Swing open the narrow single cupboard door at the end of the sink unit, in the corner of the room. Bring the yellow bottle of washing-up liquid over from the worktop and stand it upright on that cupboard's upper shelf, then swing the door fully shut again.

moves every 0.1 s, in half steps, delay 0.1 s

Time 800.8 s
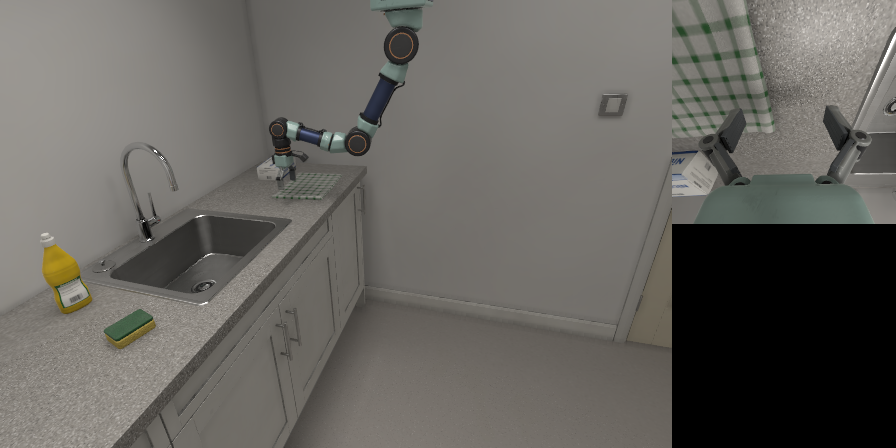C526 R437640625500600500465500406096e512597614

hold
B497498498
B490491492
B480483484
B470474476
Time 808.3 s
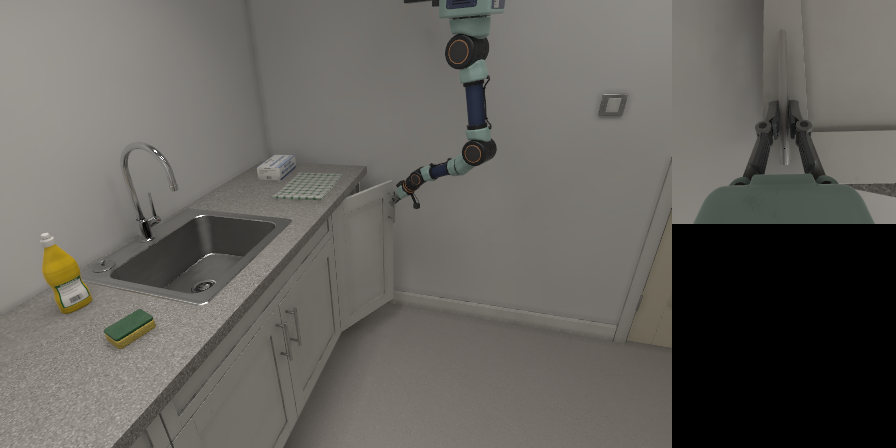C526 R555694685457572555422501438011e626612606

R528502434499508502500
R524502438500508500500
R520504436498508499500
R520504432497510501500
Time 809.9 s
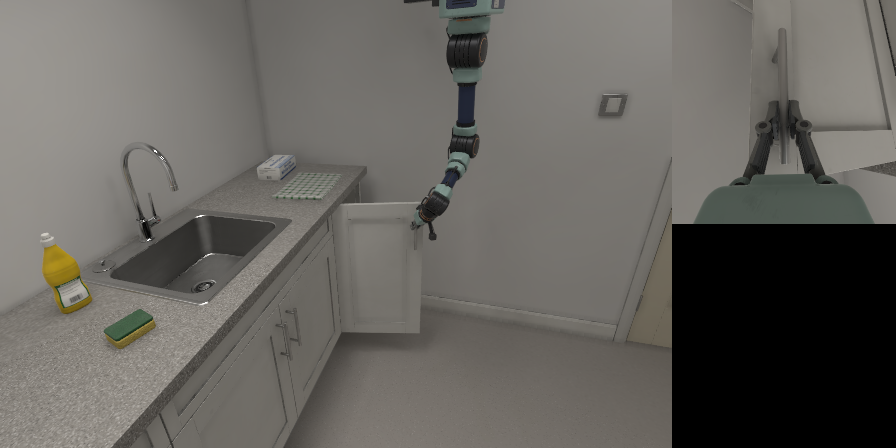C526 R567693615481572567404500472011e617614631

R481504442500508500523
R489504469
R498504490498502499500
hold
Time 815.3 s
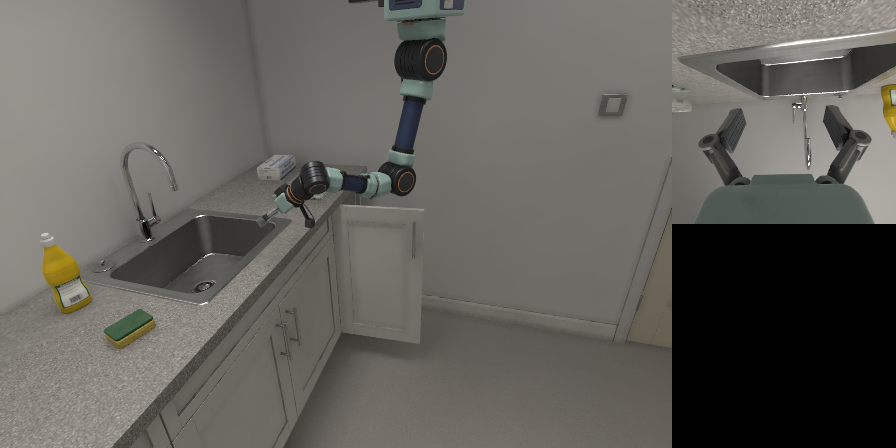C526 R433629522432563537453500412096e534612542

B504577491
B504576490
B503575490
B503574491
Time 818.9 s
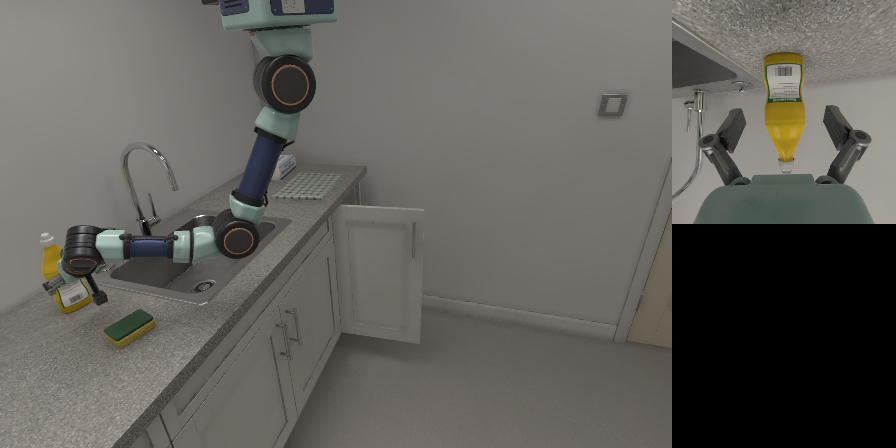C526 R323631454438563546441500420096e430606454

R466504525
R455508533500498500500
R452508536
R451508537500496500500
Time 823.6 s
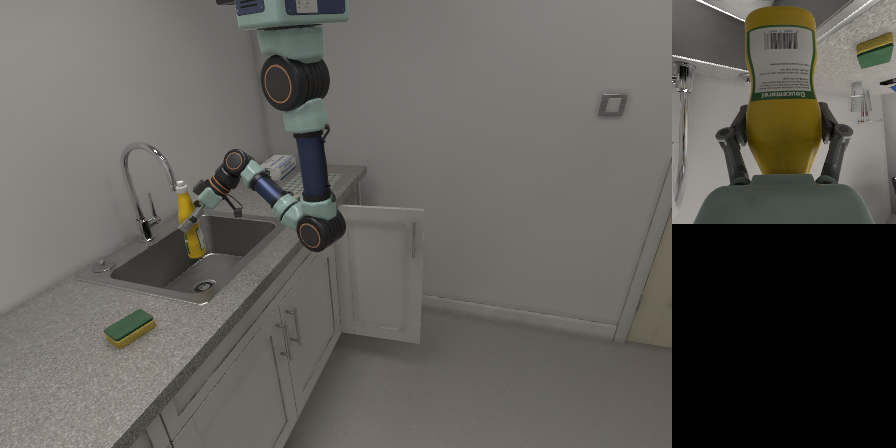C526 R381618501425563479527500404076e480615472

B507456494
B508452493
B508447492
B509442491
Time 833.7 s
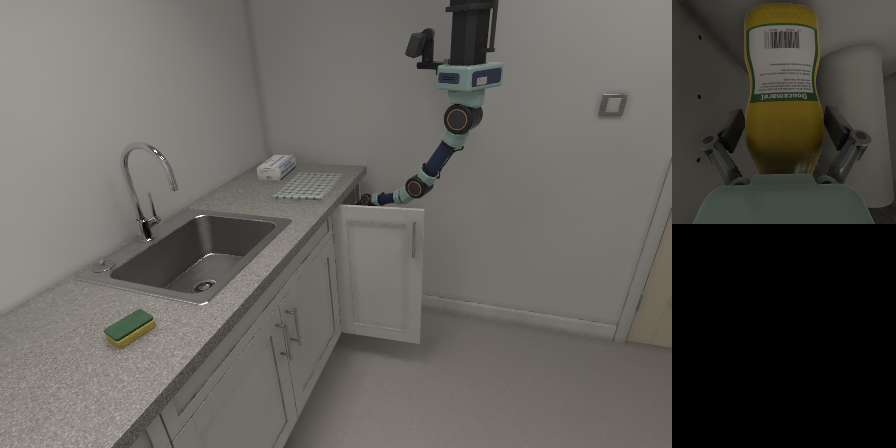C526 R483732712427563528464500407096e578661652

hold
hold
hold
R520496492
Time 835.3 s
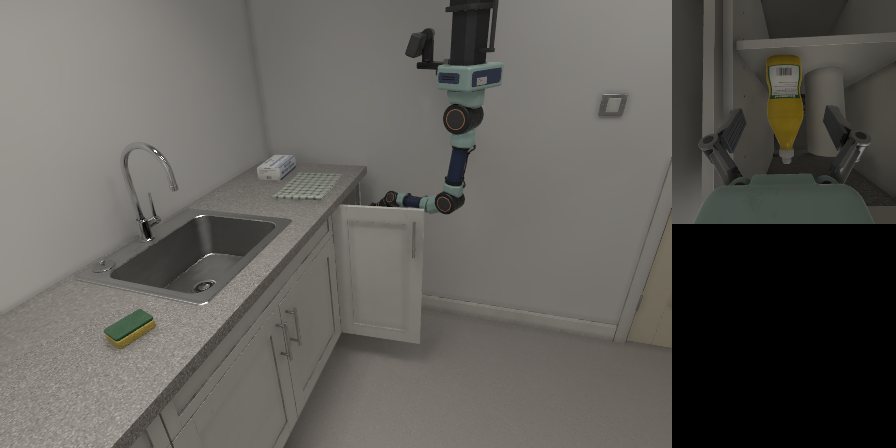C526 R513726701427563528464500407096e606672630

R501476485502502501460
R502452467501504503460
R502430449501506503460
R502414440502506505460
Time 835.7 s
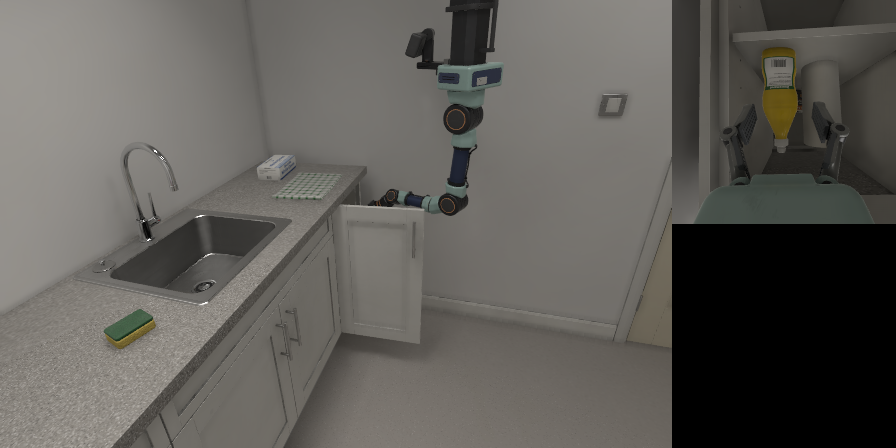C526 R513719696427562530462500407064e609673627

R502410437502506505460
R502408437502508505460
R501406439502508505472
R499406438502506505500
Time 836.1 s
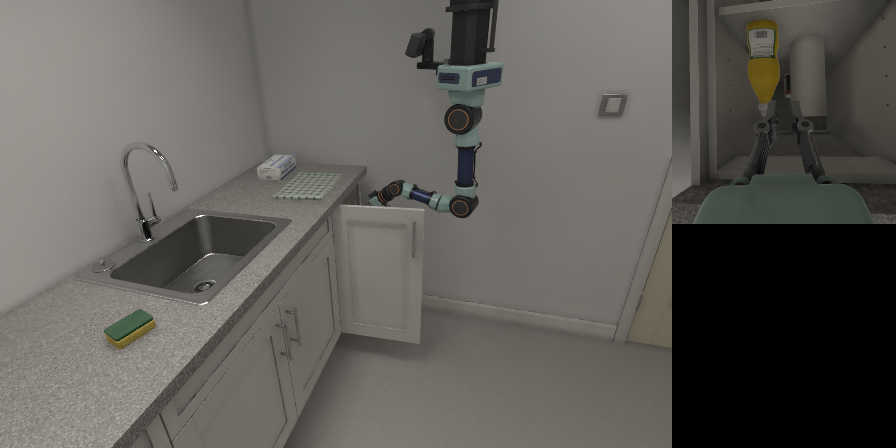C526 R514699683427559535457500410006e618672620

R499408438502506505500
R499408438502508505500
R497406437502508505500
R497406437503506506500
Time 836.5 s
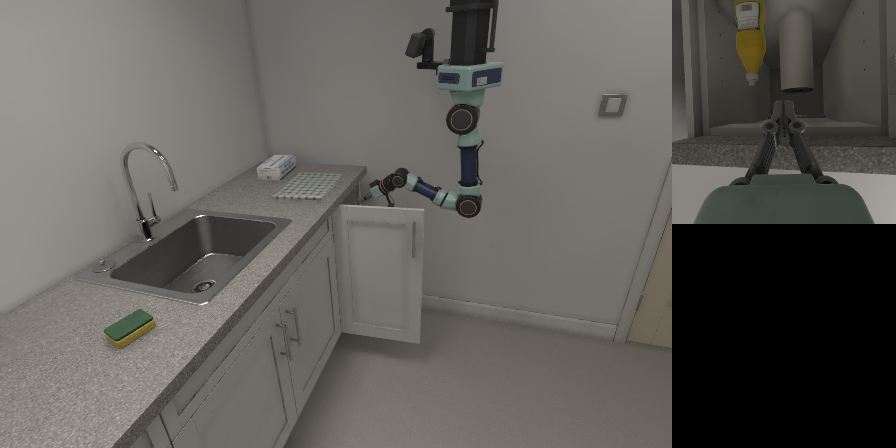C526 R514679669428556540452500412000e624672619

R499412434504506505500
R501418426503508504500
R505432414502510505500
R509450405502510505500
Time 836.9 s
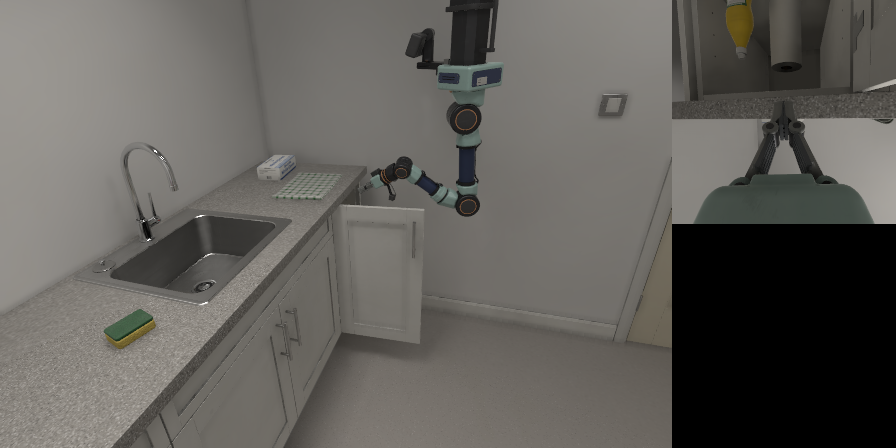C526 R515661655428553546447500415000e621672623

R516470397504510505500
R516484393504510505500
R518494389503510504500
R520500390503512504500
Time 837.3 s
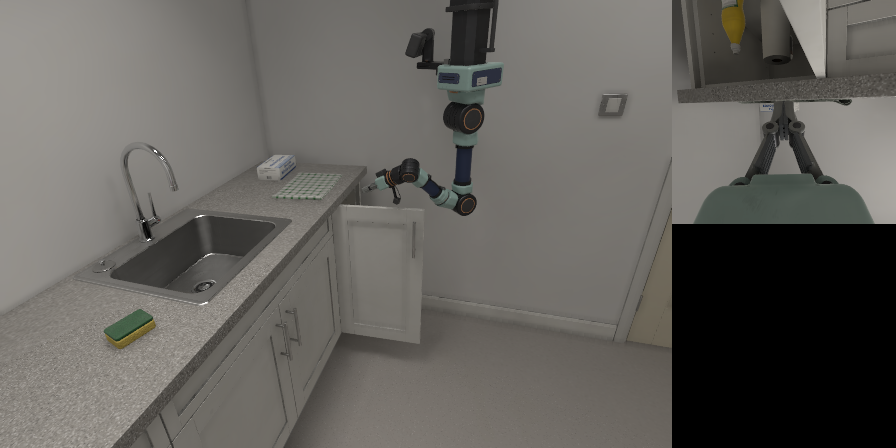C526 R519655633430548553440500420000e617672626

R521504389503512504500
R521510391503512504500
R521530400504514505500
R520556415506516506500
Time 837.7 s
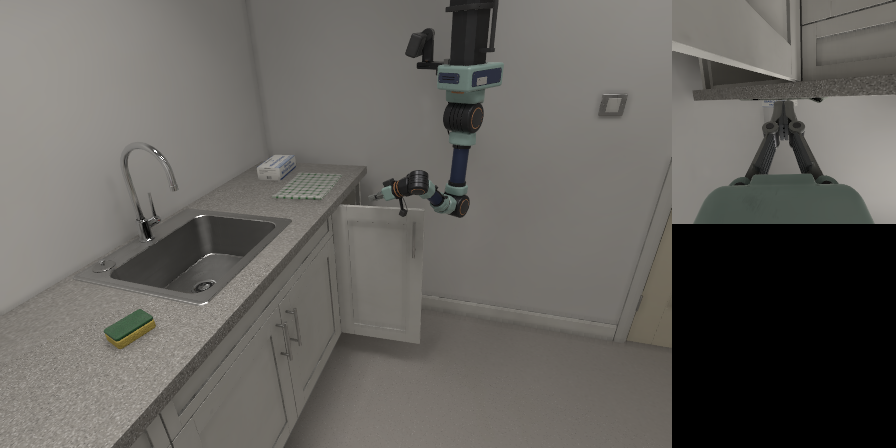C526 R524656610434545560433500426000e609673621

R515582447507518504500
R509602475507518504500
R505612498505516503500
R508608511504514505500
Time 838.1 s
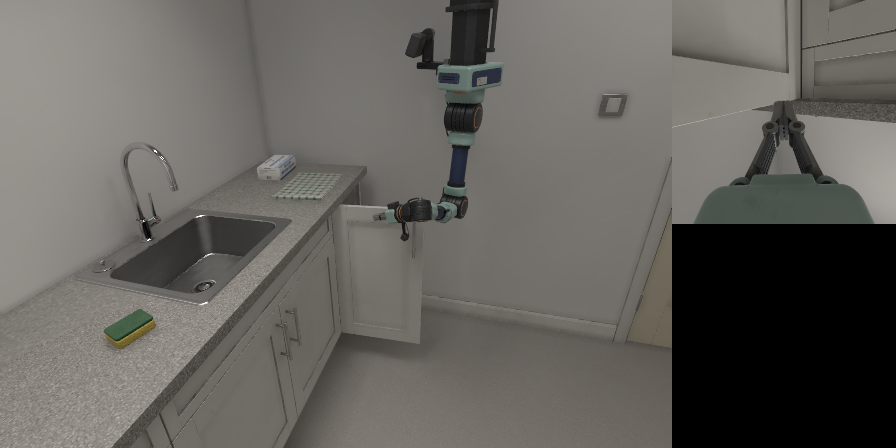C526 R526675601441538571424501436000e607672617

R511592526503512504500
R512574541502510501500
R515546549500506500500
R516524551
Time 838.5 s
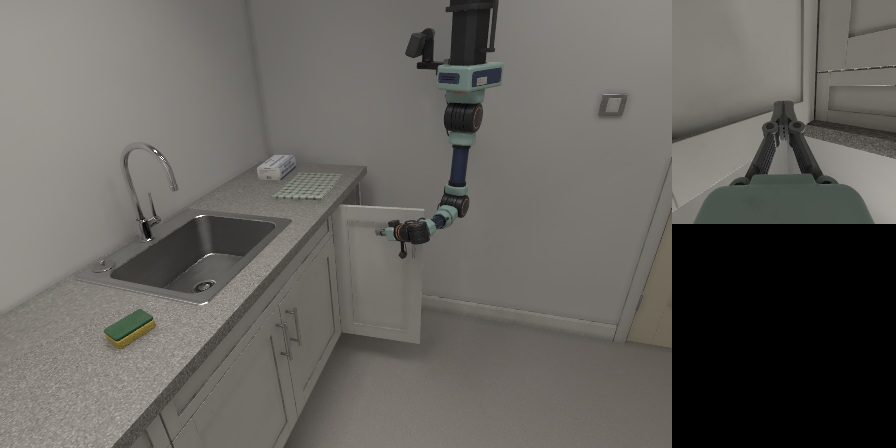C526 R529693607446534577418500443000e609672620

R517508550
R515502549500498500500
R516500556500494500500
R516500567501492498500
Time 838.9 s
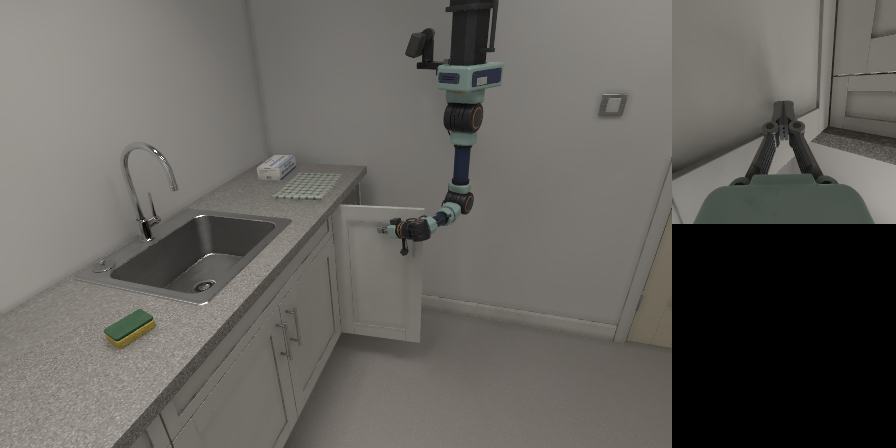C526 R532694617445534576419500442000e615673628

R513500577499492497500
R508500579498492499500
R503500581500490500500
R498500580500490500500
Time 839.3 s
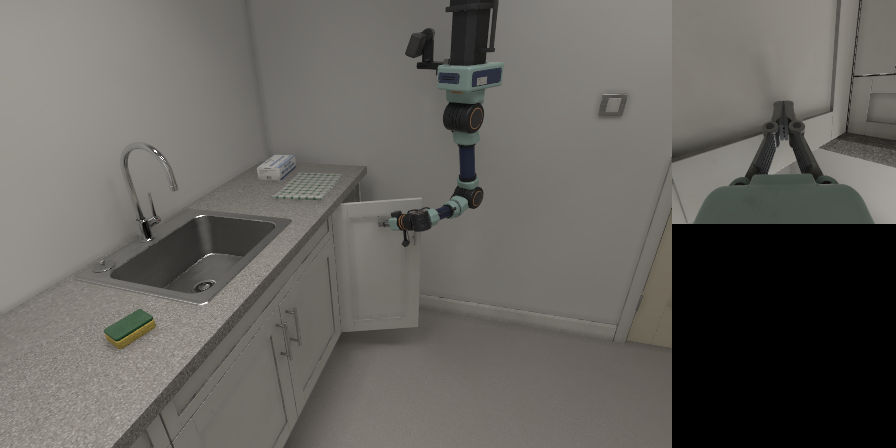C526 R534694634441536572423500437000e628670636

R490500578500490500500
R482498577500490500500
R478498576500490500500
R471498575500490500500
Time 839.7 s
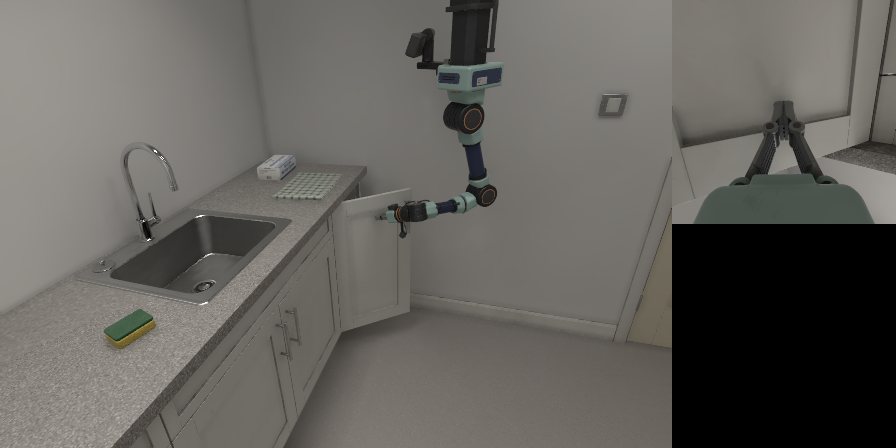C526 R531694650436537568427500431000e640668634

R463500573500490500500
R456498570500490500500
R452498565500490500500
R448498563500490500500
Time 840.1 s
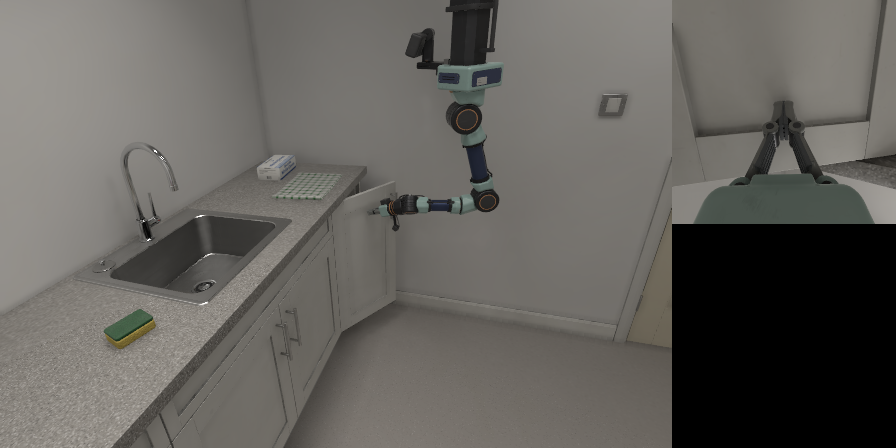C526 R523695665432538563432500426000e640668623

R441498559500490500500
R441496552500490500500
R445496543500490500500
R453498534501492498500
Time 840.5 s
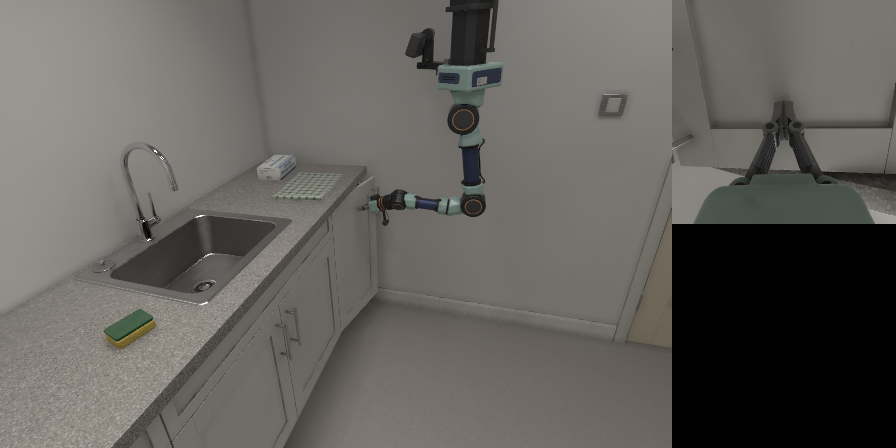C526 R511694677427538557438500422000e628671620

R461500522501494498500
R468498517500496500500
R478500511
R484500509498498499500
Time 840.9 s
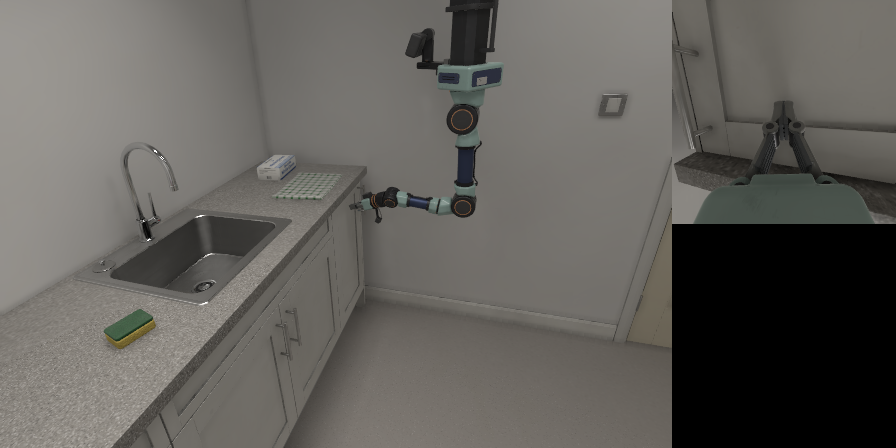C526 R504694682425538555441500419000e619672622

R489500503
R495500502
hold
hold
R516490488500500500540
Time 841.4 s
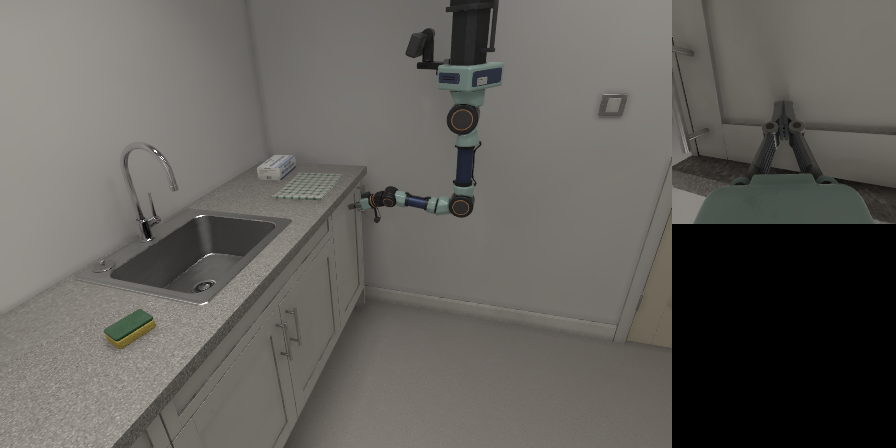C526 R502694682425539554442500419000e617672623

R536482471500500500540
R559478457500500500540
R566474453500500500540
R558474458500500500540
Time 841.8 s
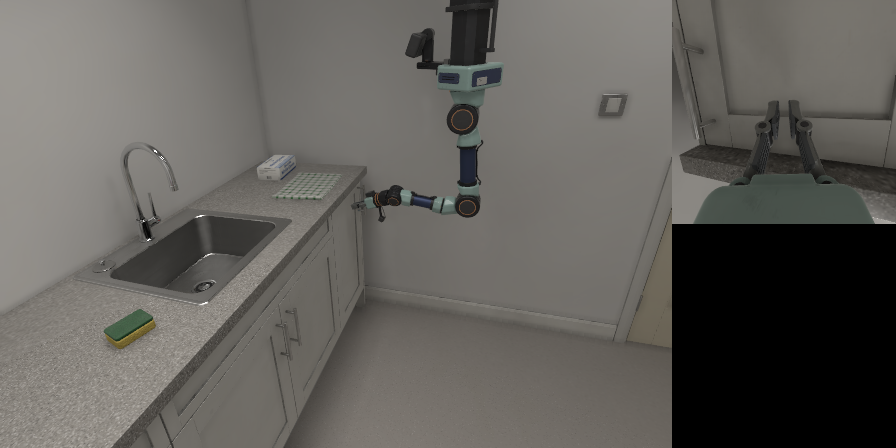C526 R509691677425539554442500419019e625672620

R545478467502500501540
R523488483502500501540
R507496495500500500536
hold
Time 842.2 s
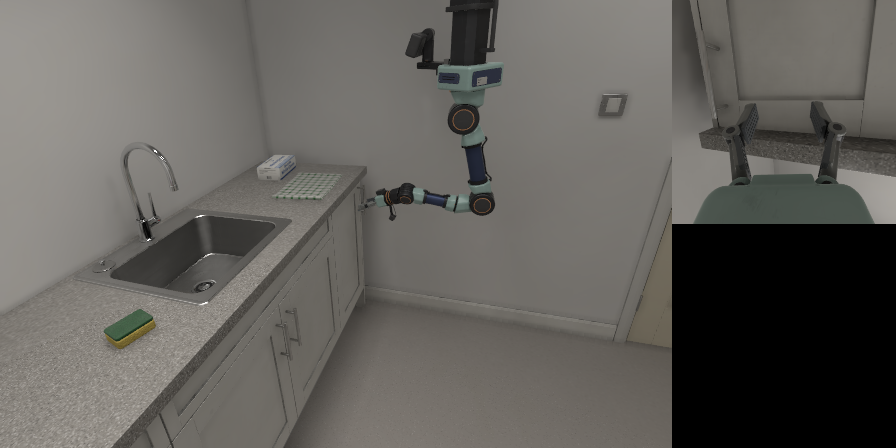C526 R519687670425538554442500419074e636669617

hold
hold
hold
hold
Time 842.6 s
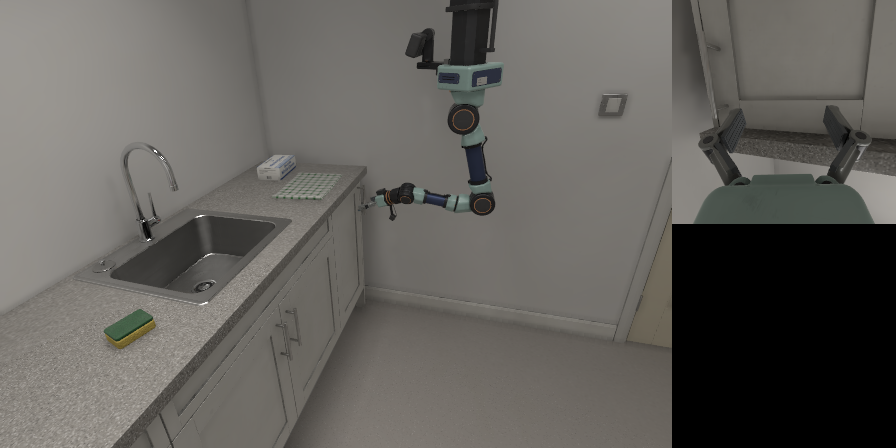C526 R519687670425539554442500419096e636669617

hold
hold
hold
hold
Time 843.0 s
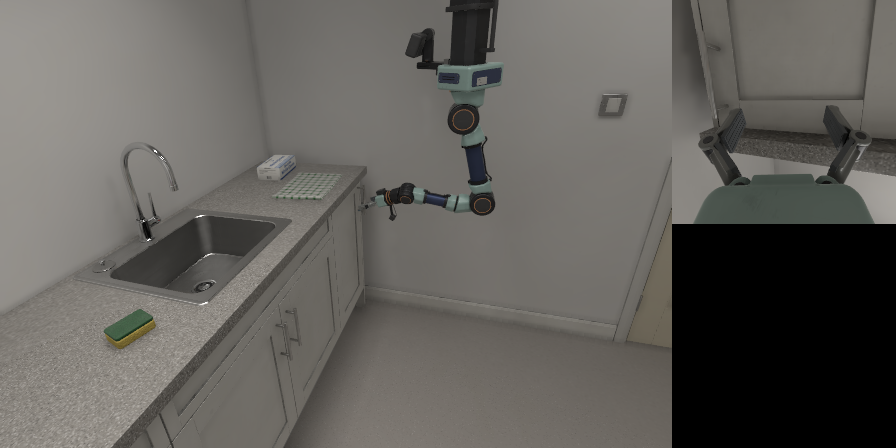C526 R519687670425539554442500419096e636669617

hold
hold
hold
hold
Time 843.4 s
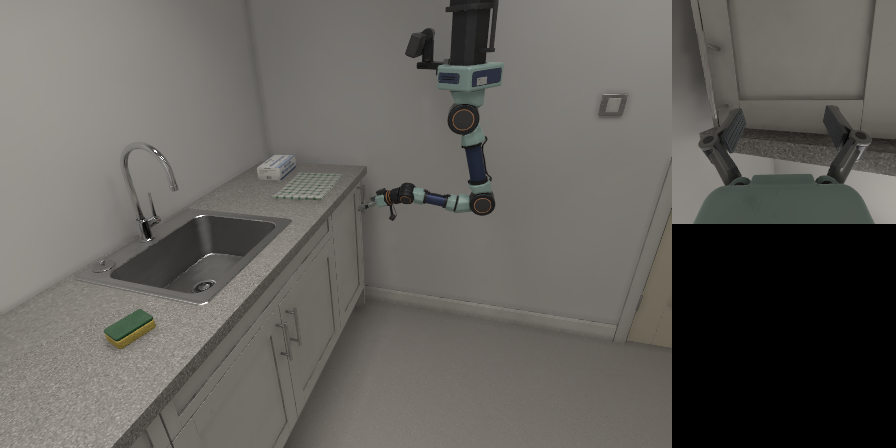C526 R519687670425539554442500419096e636669617

done
